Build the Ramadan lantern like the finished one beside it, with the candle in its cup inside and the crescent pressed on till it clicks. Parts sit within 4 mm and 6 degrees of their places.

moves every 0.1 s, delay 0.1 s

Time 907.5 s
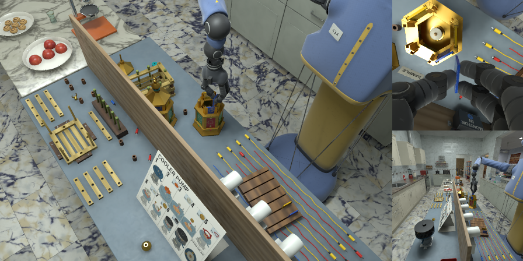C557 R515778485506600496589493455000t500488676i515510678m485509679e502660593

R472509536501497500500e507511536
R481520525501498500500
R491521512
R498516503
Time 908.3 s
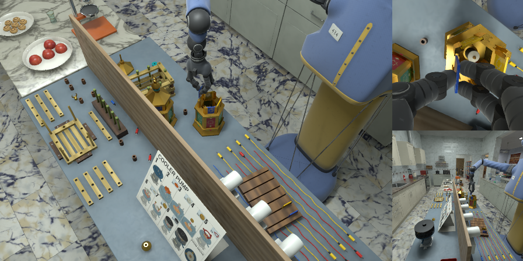C557 R504787499506600497591493460000t500488676i515510678m485509679e504666603

hold
R502500500
R503502500499499500500
R503503500
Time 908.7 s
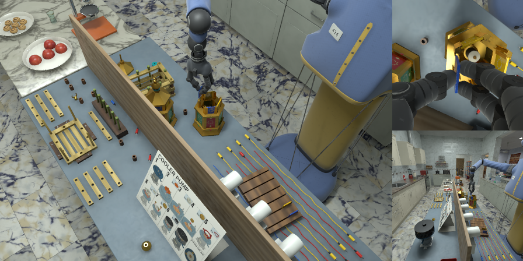C557 R504788499506600497591493460000t500488676i515510678m485509679e503667603

R502502500
R501502500
R501503499
R501503499
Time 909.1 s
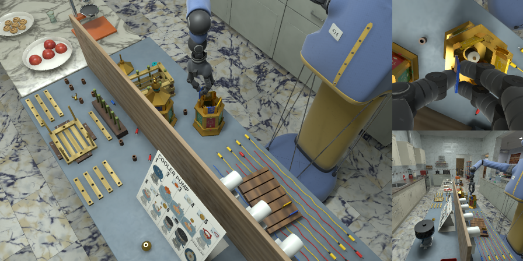C557 R504790499506600496592493461000t500488676i515510678m485509679e503668603

R501503500
hold
hold
hold
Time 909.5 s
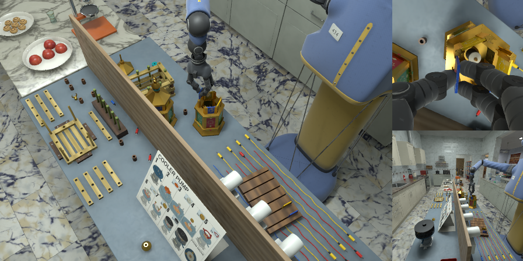C557 R504791499506600496592493461000t500488676i515510678m485509679e503669603

hold
hold
R503498499
hold
hold
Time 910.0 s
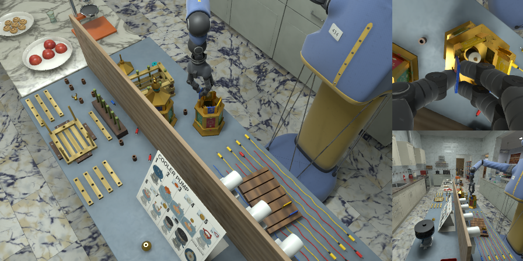C557 R504791499506600496592493460000t500488676i515510678m485509679e503669603

hold
R501503500
R501508500
R502513500
R502515499t500508496i500494497m500493497e498506498
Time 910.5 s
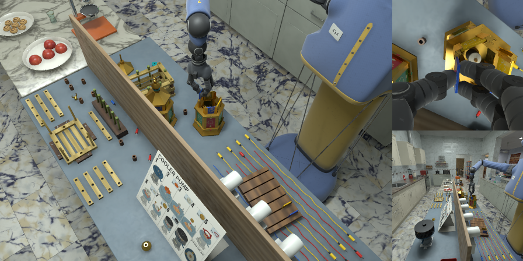C557 R504793499506600497592493461000t500488676i515510678m485509679e503670603

R501513499t500503499i500498499m500498499e498505498
R501508500t500499500i500501500m500501500
R502503500t500498500i500502500m500502500
Rt500497500i500503500m500503500
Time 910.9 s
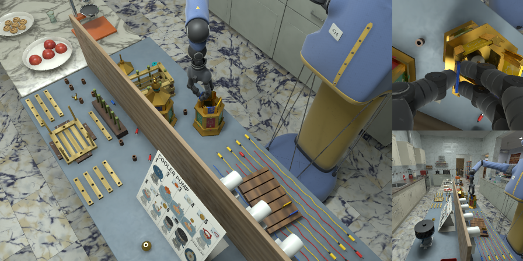C557 R504799499506600497592493461002t500487677i515512678m485511679e502672601

Rt500496500i500504500m500504500
Rt500495500i500506500m500507499
Rm500505499
Rt500498500i500502500
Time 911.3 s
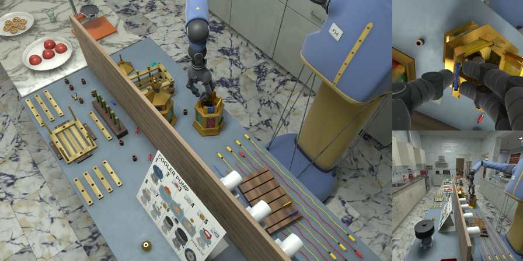C557 R504799499506600496592493461012t500482677i515517678m485516678e502672601

R502497499t500497500i500502500m500503500
R502490499t500498500m500502500
R503482497
R511477488500501500500
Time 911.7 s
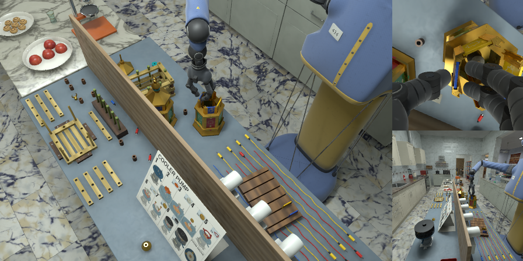C557 R504797499506600496592493460018t500479677i515519678m485519678e502671602

R520476476500502500500
R530481462501504500500e493486463
R537489453501506500500e491488449
R541498448500507500500e490497445
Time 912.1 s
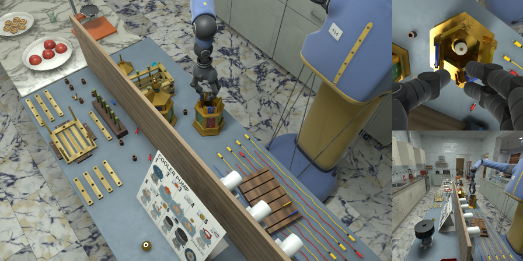C557 R511789490506600496590493457018t500479677i515519678m485520678e500666593

R541506449500508500500e490505444
R540512452500509500500e492509442
R539515452500510500500e494513441
R539516451499510500500e497515441
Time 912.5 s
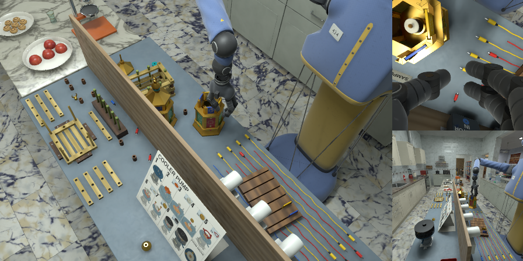C557 R530792465504600497583495445018t500479677i515519678m485520678e495667558

R540516451499510500500e501515439
R540517451500510500500e503517439
R540517451500510500500e506518440
R539517452499511500500e511519440
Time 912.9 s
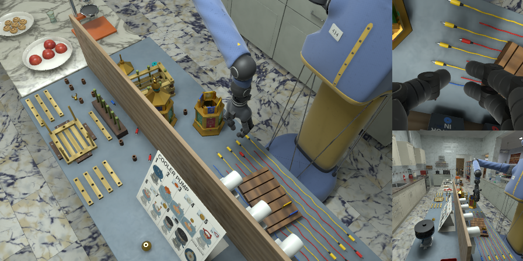C557 R546800443504600496574495433018t500479677i515519678m485520678e497673529

R539516452499511500500e512520444
R539516451499510500500e516521443
R540517451499510500500e520521442
R539517451500510500500e521521446
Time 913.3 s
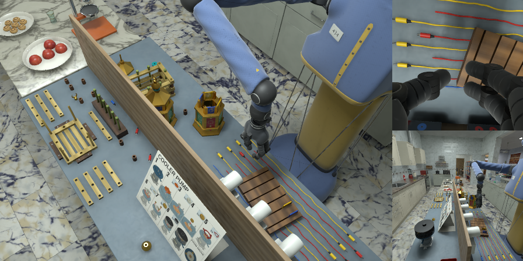C557 R560807424504600496564495423018t500479677i515519678m485520678e502679509

R539516452500509500500e524522448
R539517452499508500500e527523450
R539516452499508501500e530522450
R539517452499507501500e532522452
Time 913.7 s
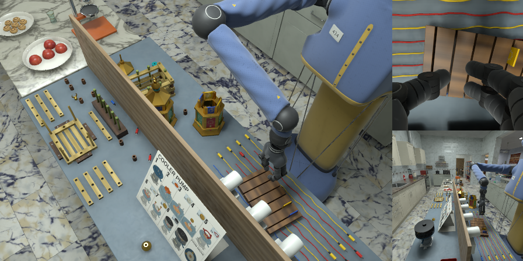C557 R576814402503600496552495415018t500479677i515519678m485520678e513688484

R538519453499505500500e534521455
R532525461499503500500
R523526470499502501500
R512524485
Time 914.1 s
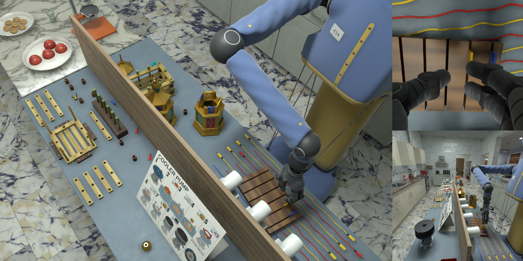C557 R593825381503600496545495411018t500479677i515520678m485520678e530700461

R504517495
R500509501
hold
hold
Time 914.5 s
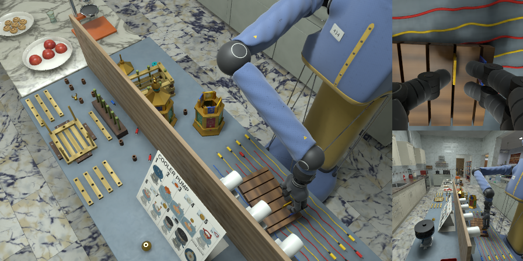C557 R595832378502600496544495410018t500479677i515520678m485520678e532704459

hold
hold
hold
R500500501
R499500501
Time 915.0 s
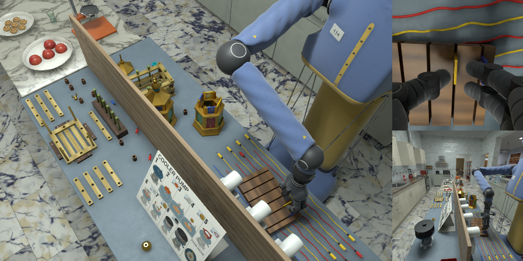C557 R594832378502600495544495411018t500479677i515520678m485520678e531704459

hold
hold
hold
R501505500
R501512500
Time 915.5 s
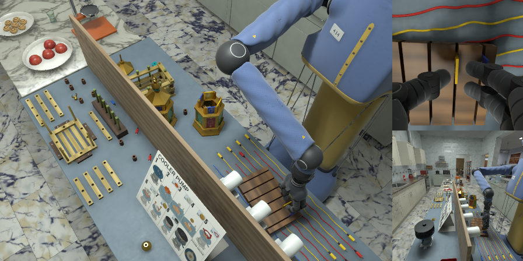C557 R594832378502600495544495411018t500479677i515520678m485520678e531704460

R502514500
R502512500e501507500
R501506500
R501501501
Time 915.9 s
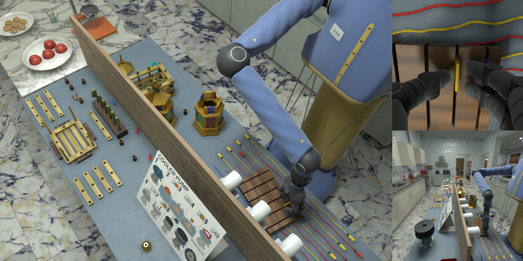C557 R594838378502600495544495411018t500479677i515520678m485520678e532707459

hold
Rt500505500i500495500m500495500
hold
Rt500505500i500495500
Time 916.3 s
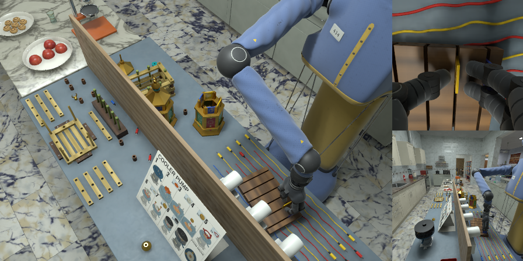C557 R594838378502600495544495411013t500482677i515517678m485518678e532707459

Rt500505500i500495500m500495500
Rt500505500i500495500m500495500
Rt500505500i500495500m500495500
Rt500502500i500495500m500495500
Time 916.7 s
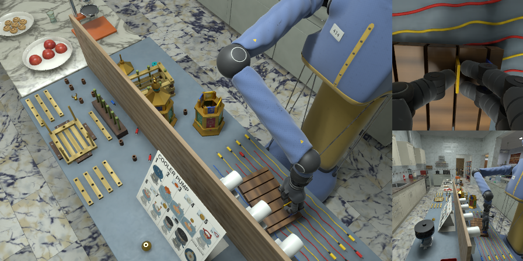C557 R594838378502600495544495411002t500487677i515512678m485512678e532707459

Rt500503499i500498499m500498499
R501499500t500507496i500495497m500496497
Rt500512494i500492496m500493496
Rm500492496
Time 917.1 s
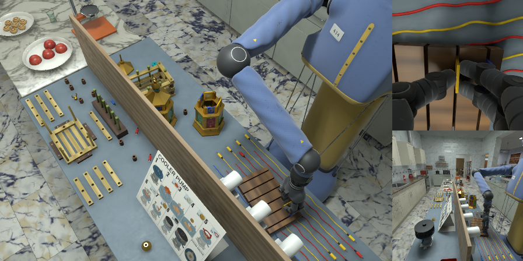C557 R594838378502600495544495411000t500488677i515511678m485511678e532707459

Rm500492497
R501497500
R501494500
R501490500
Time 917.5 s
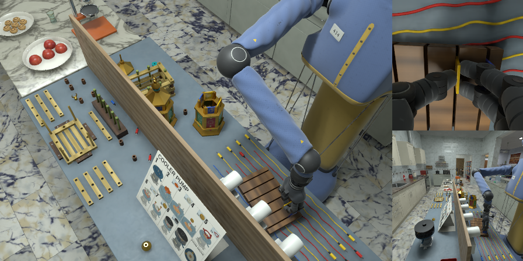C557 R594838378502600495544495411000t500489676i515510678m485511677e532707459

R501485500
R501484500
R501486500
R501491500
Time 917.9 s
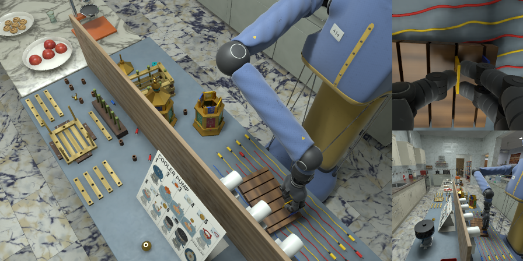C557 R594832378502600495544495411000t500489676i515510678m485511677e531703460

hold
hold
hold
R500491501
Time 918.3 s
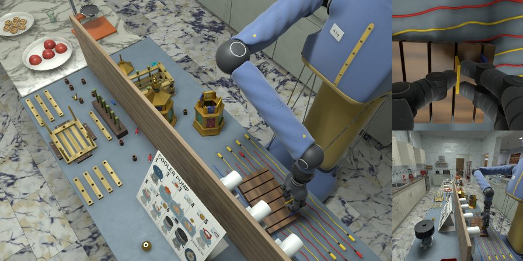C557 R594831378502600495544495411000t500489676i515510678m485511677e531703460

R498483504
R491476513500497500500e486482513
R482474524500494499500
R471474534500490499500e469475536
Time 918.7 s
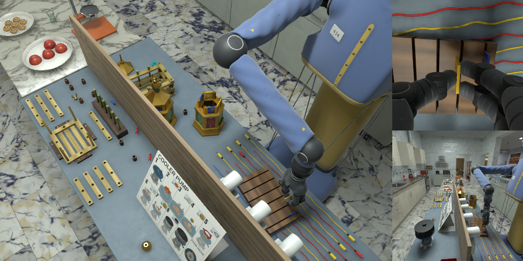C557 R591823382502600495547495412000t500489676i515510678m485511677e529698462

R465476541500487499500e467474543
R463477544500483500500e468474546
R464479545501480500500e470477548
R463477543501478499500e474474548
